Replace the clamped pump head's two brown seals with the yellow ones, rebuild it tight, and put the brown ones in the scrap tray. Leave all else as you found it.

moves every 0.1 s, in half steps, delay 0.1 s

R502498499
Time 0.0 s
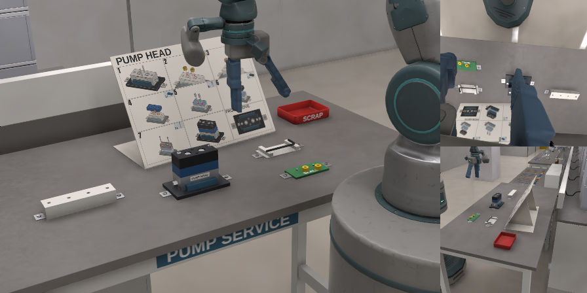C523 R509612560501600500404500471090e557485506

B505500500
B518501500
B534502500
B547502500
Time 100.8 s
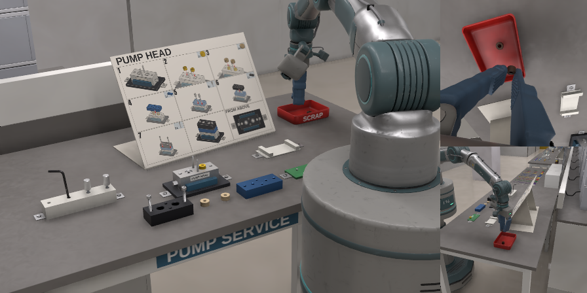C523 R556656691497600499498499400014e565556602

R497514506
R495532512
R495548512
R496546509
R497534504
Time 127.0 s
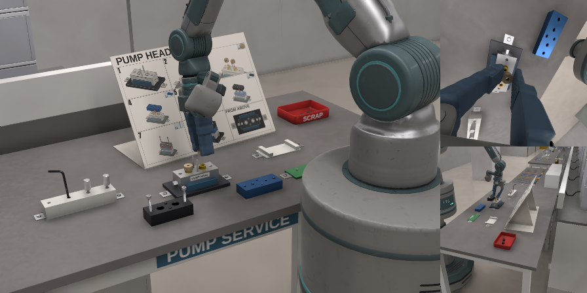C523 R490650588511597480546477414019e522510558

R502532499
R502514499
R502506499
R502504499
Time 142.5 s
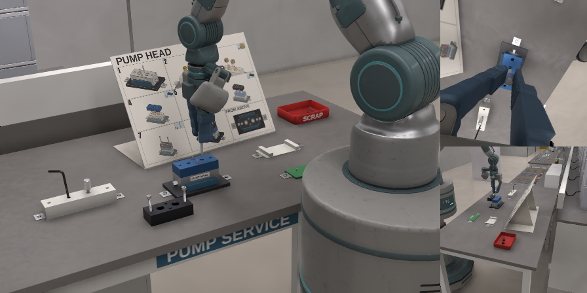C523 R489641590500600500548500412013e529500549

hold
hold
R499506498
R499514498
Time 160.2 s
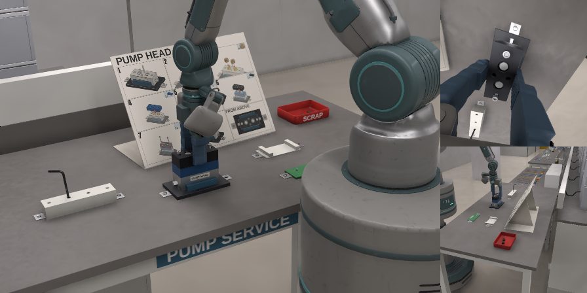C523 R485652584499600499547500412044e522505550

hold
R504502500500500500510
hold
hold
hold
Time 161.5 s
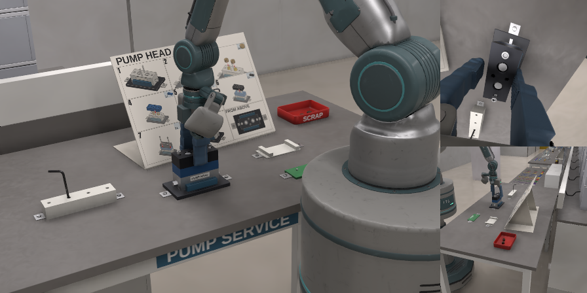C523 R486652583499600499547500412054e522505550

R508440503
R517436511499500498478
R534450527
R549470542
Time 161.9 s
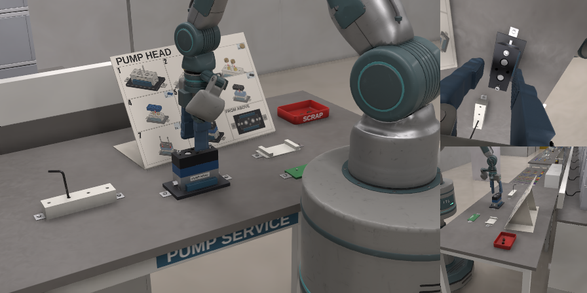C523 R487642584499600500547500412054e528499546

R552486543502500499500
R542492534
R525496518
hold
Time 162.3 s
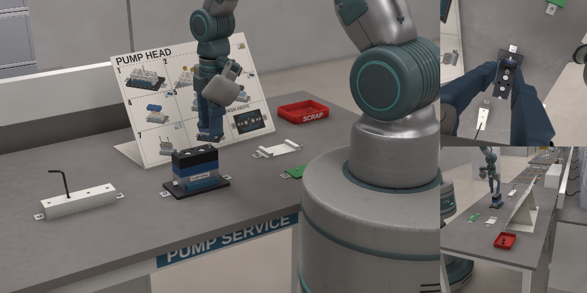C523 R496638592499600500547500412032e534497548

hold
hold
R504512498499500498490
R504526498
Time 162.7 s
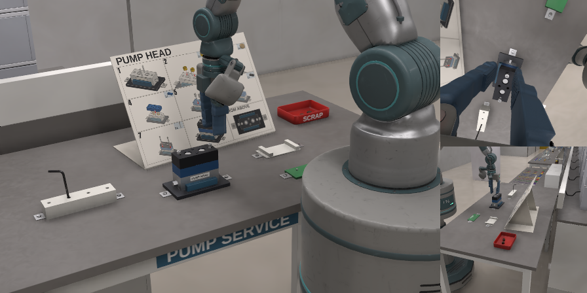C523 R497638593500600500547500412032e535497549

R503536501
R503536501
R504522498
hold
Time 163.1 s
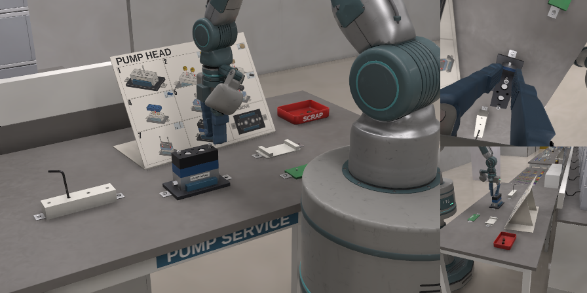C523 R497645593500600499547499412022e531501553

hold
hold
R503498501
R498498505502498499500
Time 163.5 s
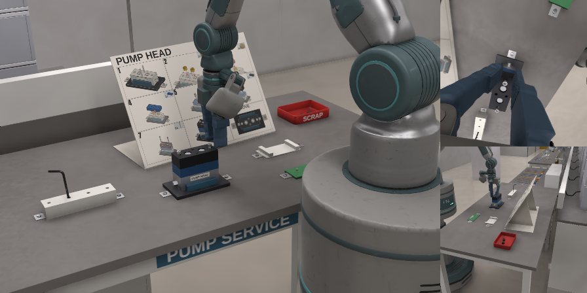C523 R497646593500600499547499412022e531501553

R492498515
R472498508
R448498482501500502500
R437498465
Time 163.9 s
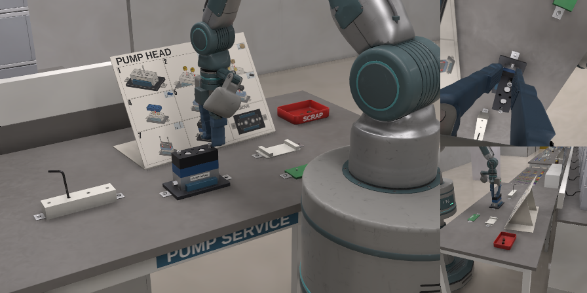C523 R496646595501600500548499412022e530502554

R455498465
R507498487
R558498517
R563496535
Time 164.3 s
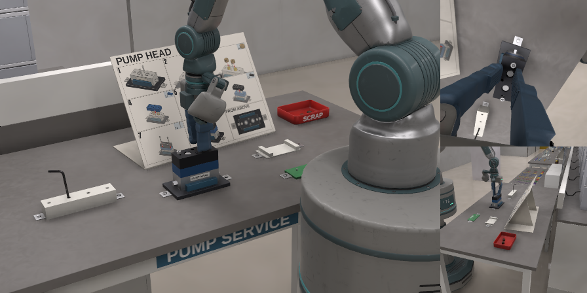C523 R489646589501600501548500412022e526502550

R533496533
R480496510
R442498480
R438498462
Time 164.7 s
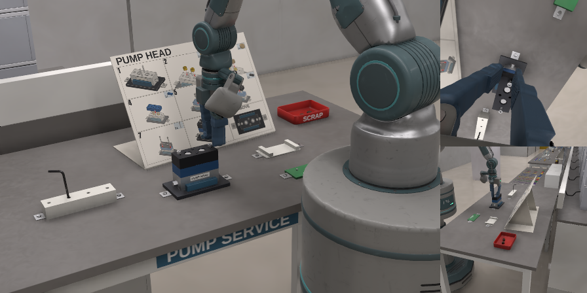C523 R496646595500600500548500412022e530502554

R452498464
R507498487
R557498515
R563496535
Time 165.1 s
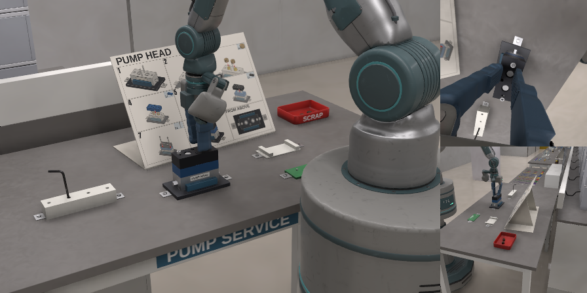C523 R489646589501600501548500412022e527502550

R532496535
R481498512
R442498480
R437498461
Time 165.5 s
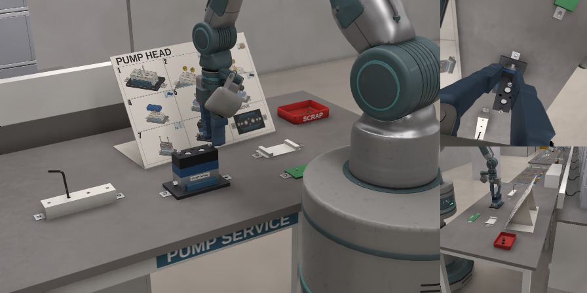C523 R496646595500600500548500412022e530502554

R442500453
R495502482
R557498518
R566496536
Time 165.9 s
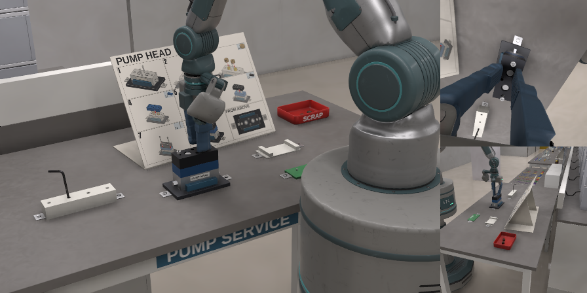C523 R488646589502600501548500412022e526502550

R534496534
R480498510
R442498480
R437498461
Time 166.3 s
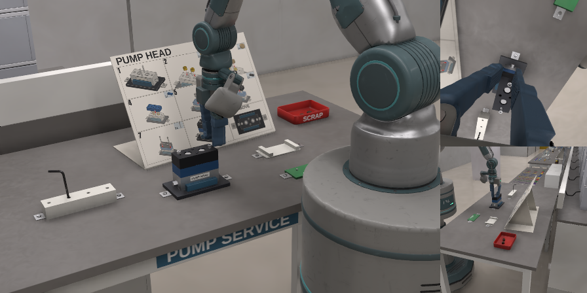C523 R496646595500600500548500412022e530502554

R445498459
R503498485
R558498517
R563496535
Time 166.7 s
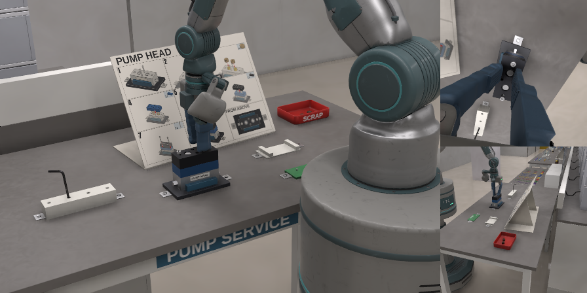C523 R489646589501600501548500412022e527502550

R527498531
R483498511
R460498489
R458498484
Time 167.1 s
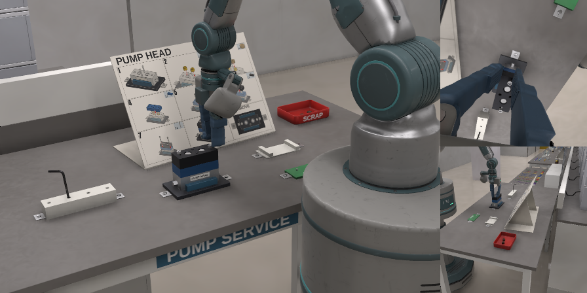C523 R496646595500600500548500412022e530502554

R467498492
hold
R487496505
hold
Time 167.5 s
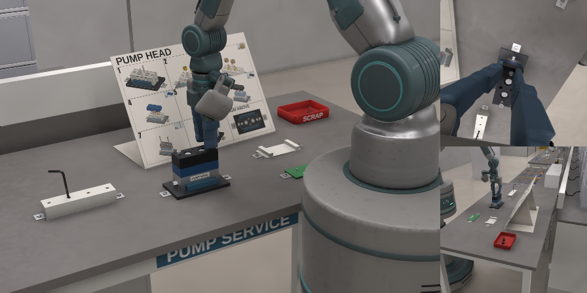C523 R492646592501600500548499412022e527503552

R491496505
R495496494
R495496482
R479496473
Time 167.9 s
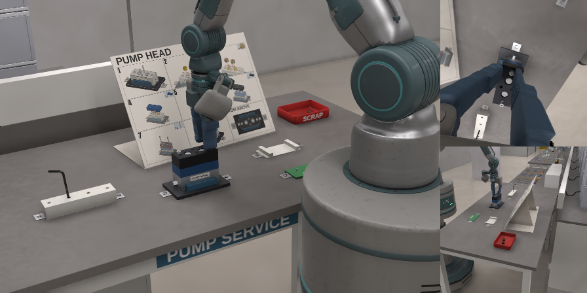C523 R491646592501600500548499412022e527503552

R462496466
R449496468
R450498472
R463498490
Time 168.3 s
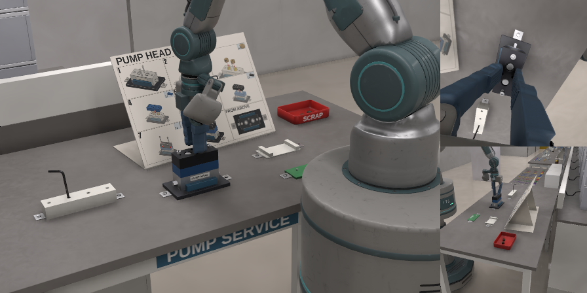C523 R484646586500600501548500412022e524503548

R471496506
R460496496
R441496472
R443496464
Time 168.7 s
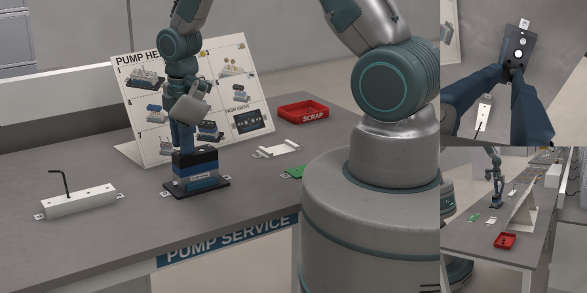C523 R478646585501600500548499412022e520505548

R482498473
R538498503
R569496529
R552494539
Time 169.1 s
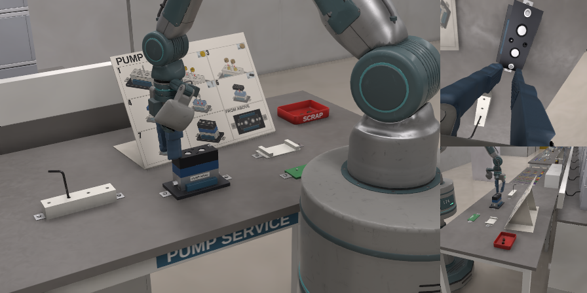C523 R473646580501600501548500412022e518505545

R508498525
R459498494
R436498468
R440496461
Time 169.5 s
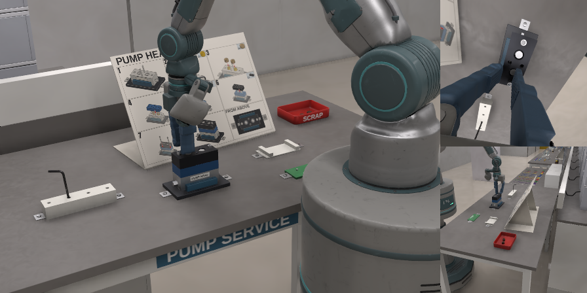C523 R478646585501600500548499412022e520505548

R479498473
R538498503
R568496528
R549494538
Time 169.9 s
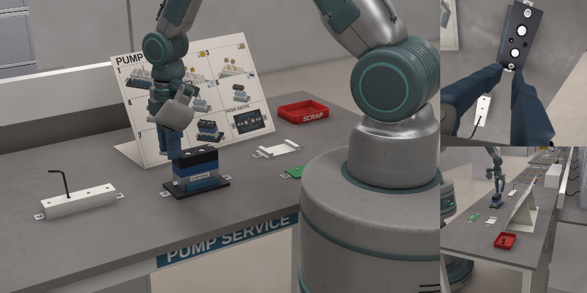C523 R473646580501600501548500412022e518505545

R507496526
R460498496
R439498469
R439498460
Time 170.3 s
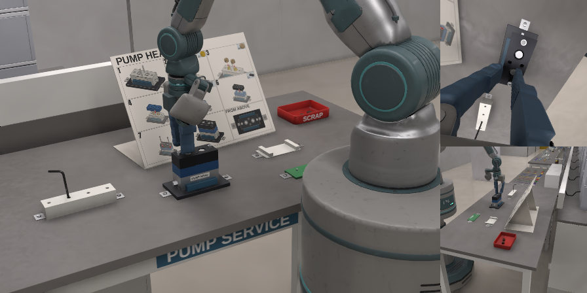C523 R478646585501600500548499412022e521505548

R476498472
R535498502
R569496529
R552496539
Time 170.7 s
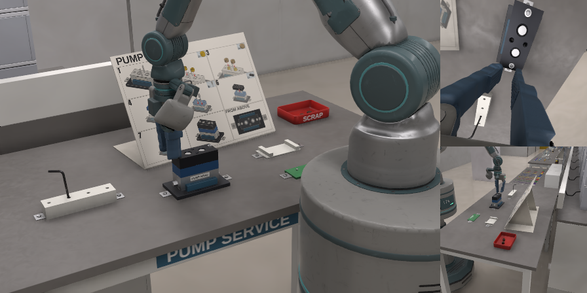C523 R473646580501600501548500412022e518505545

R508498525
R459498494
R436498468
R439498460
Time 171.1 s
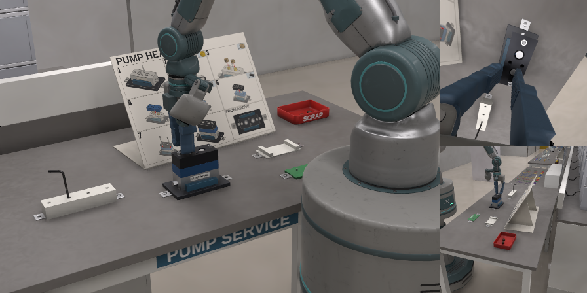C523 R478646585501600500548499412022e521505548

R476498472
R535498502
R568496528
R548496536
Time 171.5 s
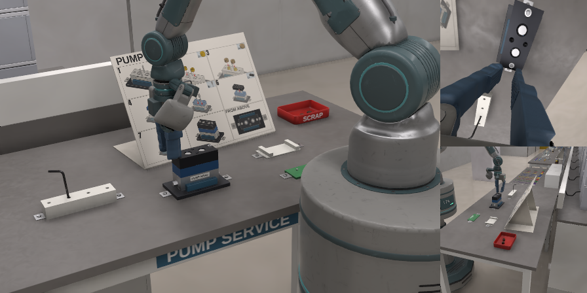C523 R473646580501600501548500412022e518505545

R503498523
R469498500
R460498484
R460498487
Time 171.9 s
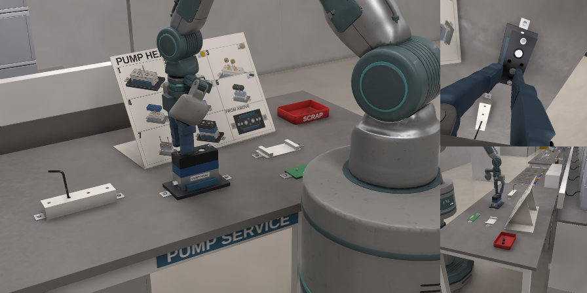C523 R478646585501600500548499412022e520505548

R476496497
hold
hold
R496496493
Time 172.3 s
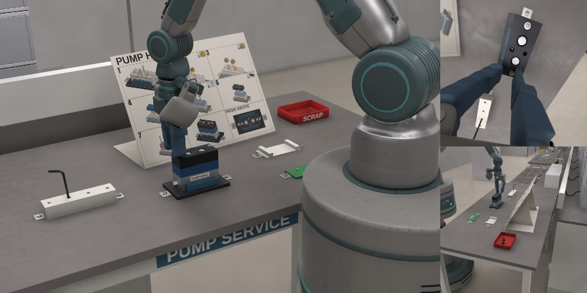C523 R474646582501600500548499412022e518506547

R500494482
R502482481
R503470487501502502528
R494474492500516500500
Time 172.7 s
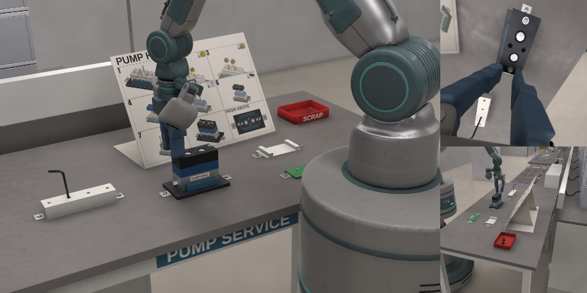C523 R473645580500600501548500412022e519504545

R480488492500536500500
R465500489498556501500
R457500486498572501500
R453500484500580500500
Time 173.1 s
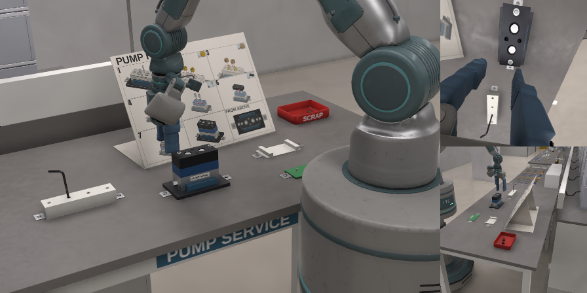C523 R469642579500600500527500404050e518504543

R451498483500582500500
R449500484501580502500
R451500483499582503500
R451500483499582503500
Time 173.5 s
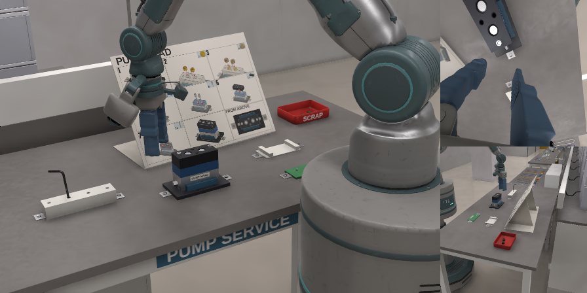C523 R459643576501600500472501404050e513507541

R446498483503582501500
R426500480513578503500
R407502476524576503500
R395502471533574503500
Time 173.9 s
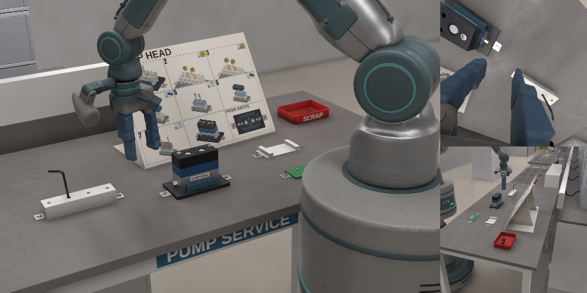C523 R447643573501600503424503435050e506511538

R395504471535574502500
R397504470536576504500
R399506471534576505500
R403508469533572503500
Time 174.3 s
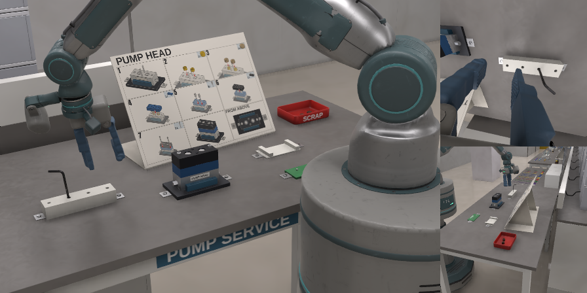C523 R425645567508597524402512483050e492523529

R409510468530566502500
R424508471526556502500
R443506477521544502500
R471502488514526502500
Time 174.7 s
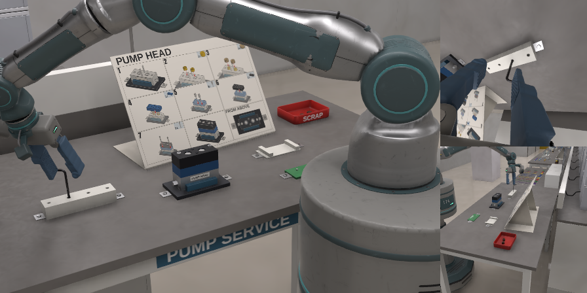C523 R406647561522590537406510531050e478549521

R493500495
R503496501501502502500
hold
hold
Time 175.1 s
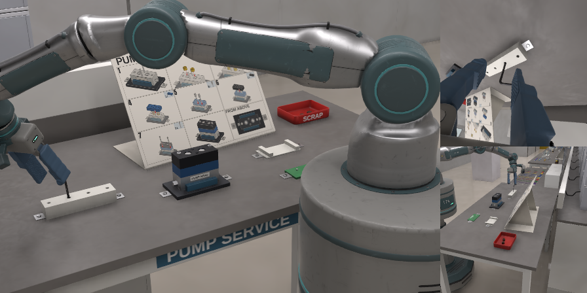C523 R402647560526588539410507543050e475560519

R515514503497494499472
R528528510495490498500
R535540516493490499500
R532540517494492501500
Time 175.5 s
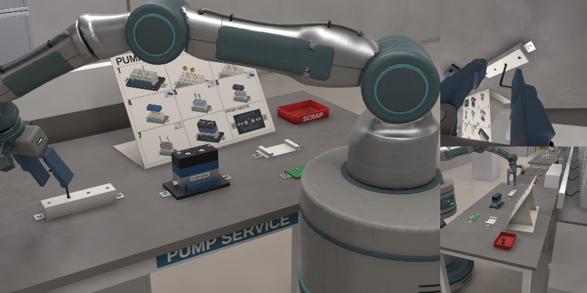C523 R404651561525589539409508540044e476557520

R527540518
R522534516500498500500
R518522513
R518510509
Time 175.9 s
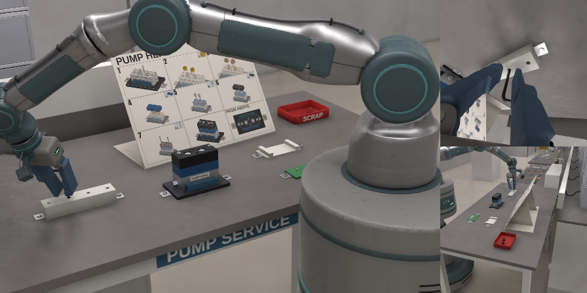C523 R409659565523590537407509536022e477555523

R514500506
R513498503
hold
R504498500500500500478
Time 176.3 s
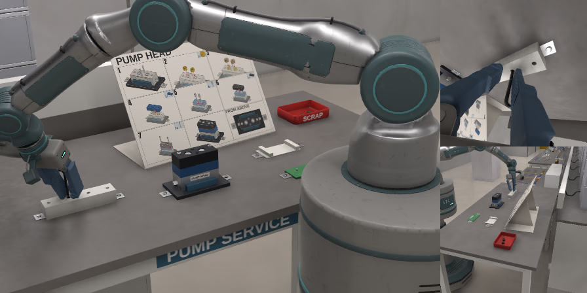C523 R412661566523590537407509536022e477554524

hold
hold
hold
hold
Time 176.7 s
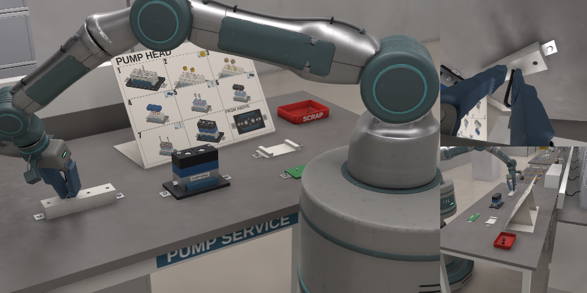C523 R412661566523590537407509536005e477554524

hold
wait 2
R503490501
R503480501
R501458502
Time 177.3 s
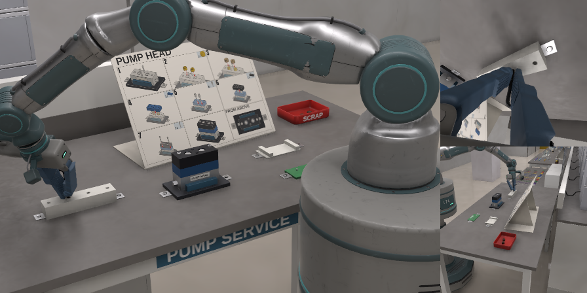C523 R412661566523590537407509536004e477554524

R499440503
R501436502501498502500
R505434502501496502500
R523422506503496501500
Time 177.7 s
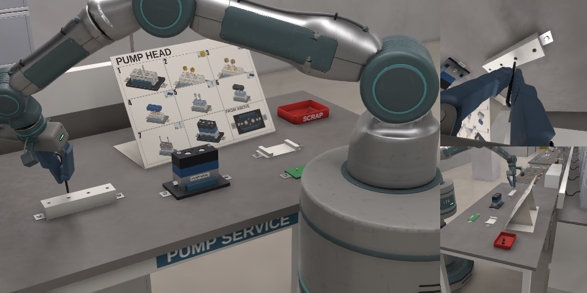C523 R412650567523590537407509535004e479548524

R543414514504494503500
R572428526502494504500
R594452535502494504500
R606474540501494502500
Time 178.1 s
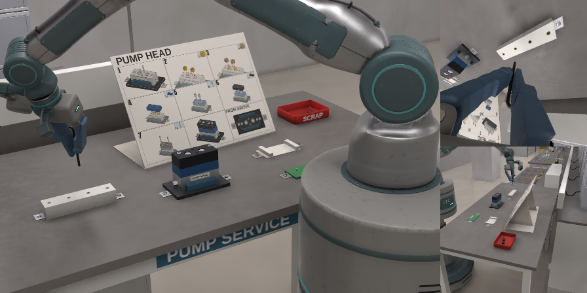C523 R422636571519590540405506531004e487530524

R605480538503494501500
R608482539503494501500
R608480539502494504500
R608480539502494504500
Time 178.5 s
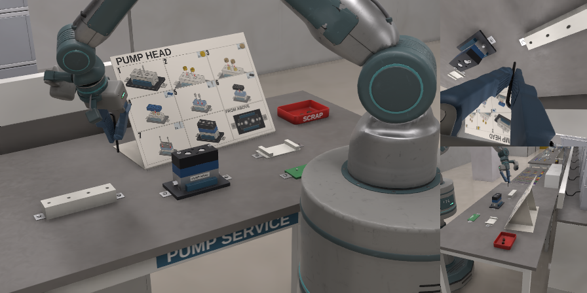C523 R443632579515590542404503527004e500513527

R608482539503494501500
R605490538503494501500
R597498535503496501500
R572514526501496502500
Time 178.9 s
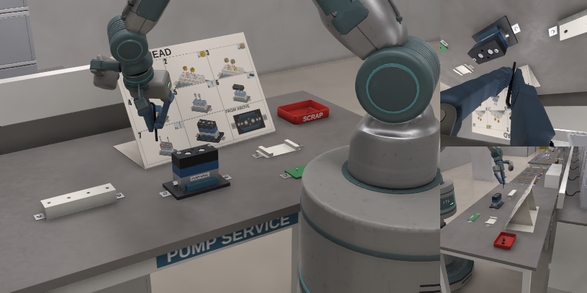C523 R464630587511589544402501522004e513502530

R543526514
R518522504
hold
hold
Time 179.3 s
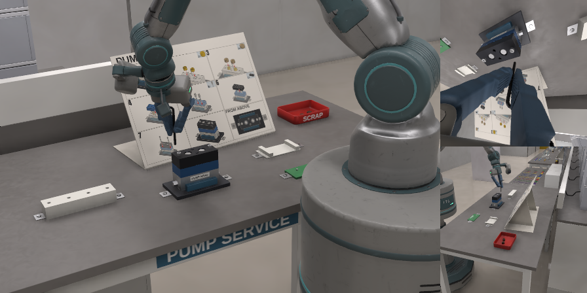C523 R471634590510589544402500521004e517500533

hold
hold
R508500485503500501500
R512504471504498500500
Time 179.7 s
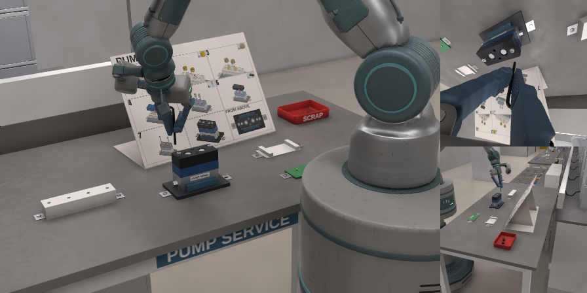C523 R471634590510589544402500521004e517500533

R515504468504498500500
R513506477
R509506491
R505508497
